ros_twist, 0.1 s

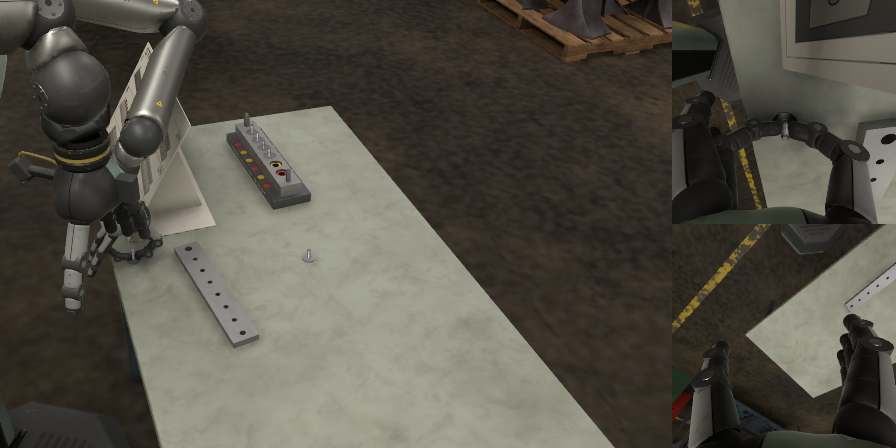R 487 -274 417, 0 0 -100, 0 100 0, 126, tips 0 -75 145, 23 74 147, 0 74 147, -23 74 147. L 281 185 3, 0 0 -100, 89 45 0, 3, tips 0 12 128, 23 -82 143, 0 -9 130, -23 -85 142. Base. Camera 864 -901 1008, -12 79 -60, 98 19 6

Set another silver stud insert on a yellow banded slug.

right_twist: {linear: {x: 0.000, y: 0.000, z: 0.000}, angular: {x: 0.00, y: 0.00, z: 0.00}}
right_gripper: {position: 0.126}
right_thumb: {thumb_x: 0.000, thumb_y: 0.000, thumb_z: 0.000}
right_index: {index_x: 0.000, index_y: 0.000, index_z: 0.000}
right_middle: {middle_x: 0.000, middle_y: 0.000, middle_z: 0.000}
right_ring: {ring_x: 0.000, ring_y: 0.000, ring_z: 0.000}
left_twist: {linear: {x: 0.002, y: 0.004, z: 0.056}, angular: {x: 0.00, y: 0.00, z: 0.00}}
left_gripper: {position: 0.000}
left_thumb: {thumb_x: 0.000, thumb_y: 0.000, thumb_z: 0.000}
left_index: {index_x: 0.000, index_y: 0.000, index_z: 0.000}
left_middle: {middle_x: 0.000, middle_y: 0.000, middle_z: 0.000}
left_ring: {ring_x: 0.000, ring_y: 0.000, ring_z: 0.000}
cmd_vel: {linear: {x: 0.000, y: 0.000}, angular: {z: 0.00}}
